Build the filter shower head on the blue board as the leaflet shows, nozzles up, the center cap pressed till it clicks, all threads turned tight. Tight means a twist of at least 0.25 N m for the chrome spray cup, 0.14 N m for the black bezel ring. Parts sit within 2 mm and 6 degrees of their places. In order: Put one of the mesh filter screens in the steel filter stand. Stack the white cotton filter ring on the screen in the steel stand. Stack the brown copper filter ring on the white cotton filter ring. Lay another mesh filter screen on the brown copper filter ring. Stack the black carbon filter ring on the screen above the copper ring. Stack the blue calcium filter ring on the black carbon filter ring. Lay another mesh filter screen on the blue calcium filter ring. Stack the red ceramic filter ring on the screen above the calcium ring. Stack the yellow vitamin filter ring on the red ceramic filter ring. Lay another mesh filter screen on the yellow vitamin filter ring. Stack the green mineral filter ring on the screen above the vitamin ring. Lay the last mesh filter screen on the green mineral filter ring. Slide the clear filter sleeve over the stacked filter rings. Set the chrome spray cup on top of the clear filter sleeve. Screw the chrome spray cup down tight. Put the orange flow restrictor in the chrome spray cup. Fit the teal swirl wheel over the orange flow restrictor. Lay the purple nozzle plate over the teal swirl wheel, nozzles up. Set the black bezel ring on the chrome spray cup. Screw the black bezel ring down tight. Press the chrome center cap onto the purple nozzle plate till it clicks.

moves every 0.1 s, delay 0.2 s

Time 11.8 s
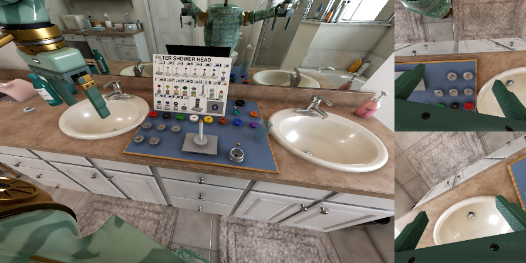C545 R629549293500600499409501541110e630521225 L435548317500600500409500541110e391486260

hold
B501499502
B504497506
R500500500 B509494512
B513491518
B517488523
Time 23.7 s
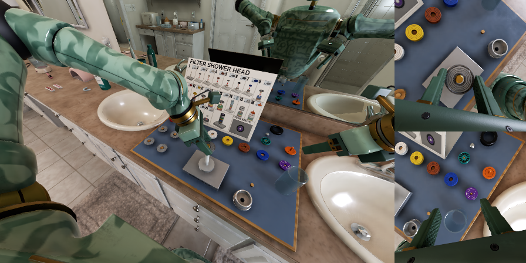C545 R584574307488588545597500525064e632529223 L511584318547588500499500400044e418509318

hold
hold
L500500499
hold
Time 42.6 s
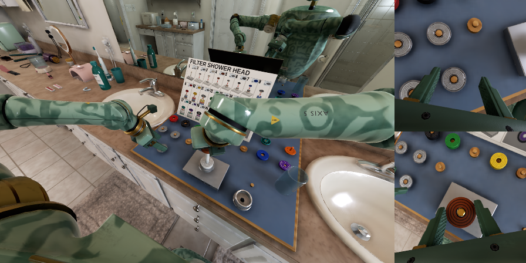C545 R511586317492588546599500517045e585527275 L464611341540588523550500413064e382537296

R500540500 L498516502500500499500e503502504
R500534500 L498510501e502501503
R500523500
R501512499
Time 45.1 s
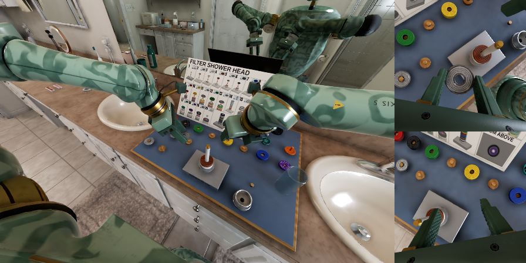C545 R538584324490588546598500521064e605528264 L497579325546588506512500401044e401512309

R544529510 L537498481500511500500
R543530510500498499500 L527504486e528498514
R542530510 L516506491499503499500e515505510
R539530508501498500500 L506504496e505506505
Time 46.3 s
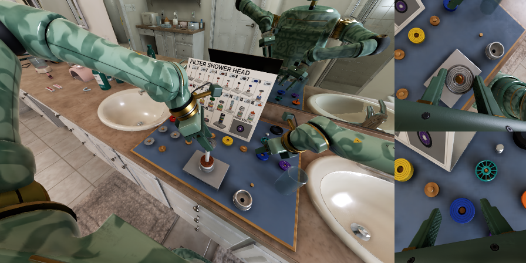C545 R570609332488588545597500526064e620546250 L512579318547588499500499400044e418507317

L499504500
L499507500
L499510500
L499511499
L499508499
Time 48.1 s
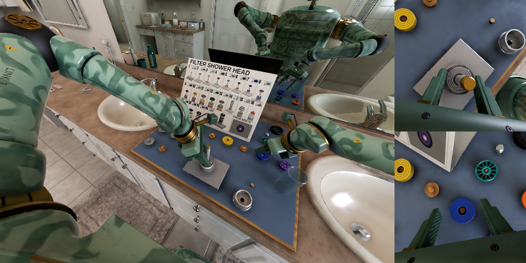C545 R570609332488588545597500526064e620545250 L511601318547588500500500400044e423516323

hold
hold
hold
L500497500
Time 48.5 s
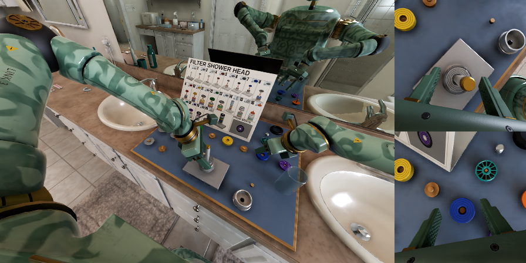C545 R570609332488588545597500526064e620545250 L511601318547588500500500400064e423517323

L500488500e495496497
Re500497501 L499476500e491490493
L499462500e490482489
L499451502e487475485
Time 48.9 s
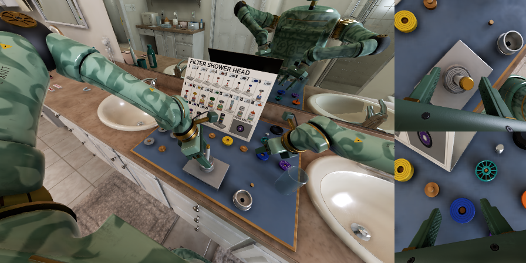C545 R570609331488588545597500526064e620545250 L511594318547588500500500400064e421514322

L496452509500497500500e485481485
L493461521500494500500
L487479536500489500500
L483497547500486500500
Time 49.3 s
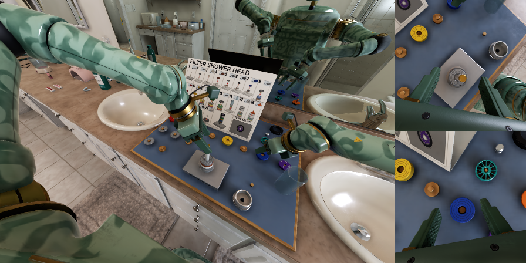C545 R570609332488588545597500526064e619545251 L509578323547588502504500400064e415507316

L482511550500484500500
L482518548500483501500
L483523547501482501500
L483527547501482500500
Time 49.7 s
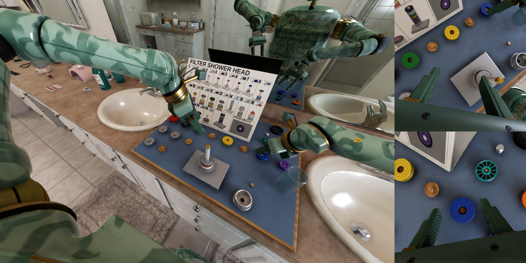C545 R570609332488588545597500526064e620545250 L502580342546588511526499403064e411510315

L482530546501482500500
L481532547500482500500
L482531545500482500500
L483531544501482500500
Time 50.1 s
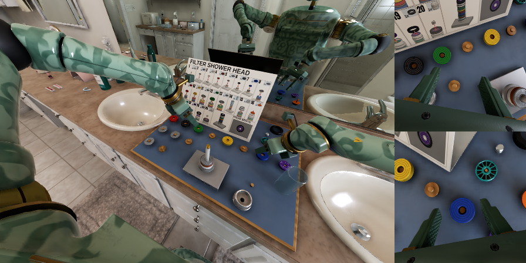C545 R570609332488588545597500526064e620544250 L494592361541588522549499413064e413515318

L485530539501483500500
L487528532501486500500
L491524523501491500500
L495518513
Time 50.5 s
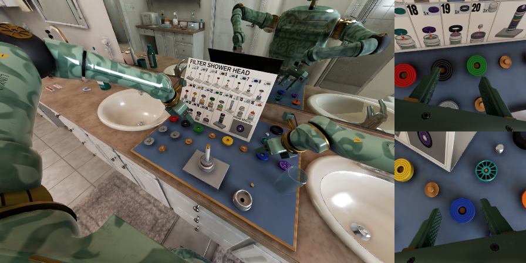C545 R570609332488588545597500526064e619544250 L487604378535588532568499427064e418521322

L498510505
L499503501
L500500500
hold
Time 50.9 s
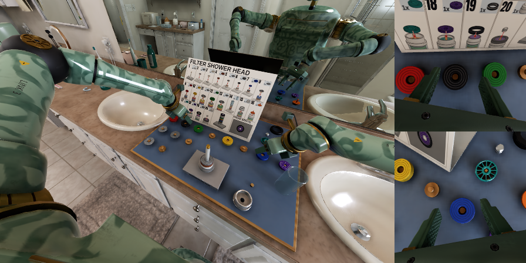C545 R570609332488588545597500526064e620544250 L486609381534588533570500429064e419523324

L500501500
L500507501
L499514502
L499517503
L499514503
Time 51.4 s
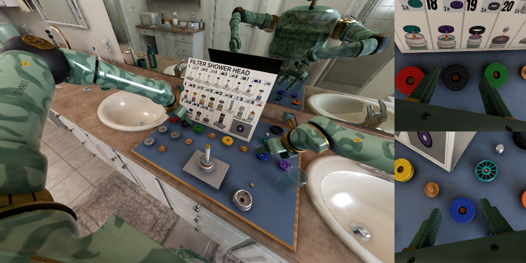C545 R570609332488588545597500526064e619545251 L485612382533588533570500429064e420525324

L500507501
hold
hold
L499499500
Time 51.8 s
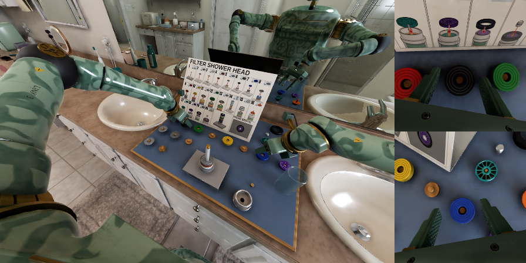C545 R570609332488588545597500526064e620544250 L485616383533588533570500429064e422527325

hold
L500499500500500500477
hold
hold
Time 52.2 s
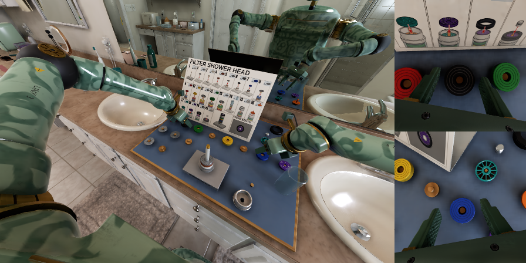C545 R570609332488588545597500526064e620545250 L485616383533588533570500429059e421527325

hold
L500498499
L500489498
L501479495
L506472483500505500500
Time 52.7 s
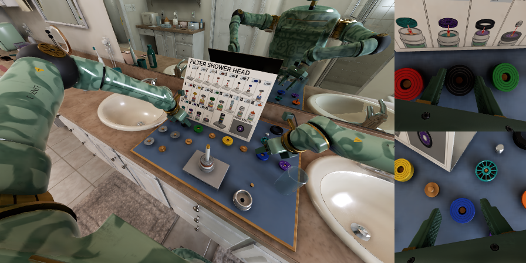C545 R570609332488588545597500526064e619545250 L485613382534588533570500429045e421526325

L511469472500511500500
L514468463500515501500
L516468458500516501500e485488490
L517469456499516500500e488489491
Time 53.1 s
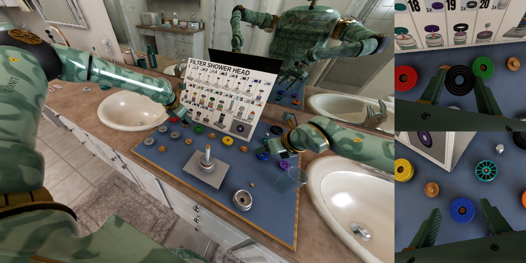C545 R570609332488588545597500526064e620545250 L489602373537588529561501421045e416520321

L517469455499516500500e490488491
L517469455500517500500
L517469455500517500500
L517471455499518500500
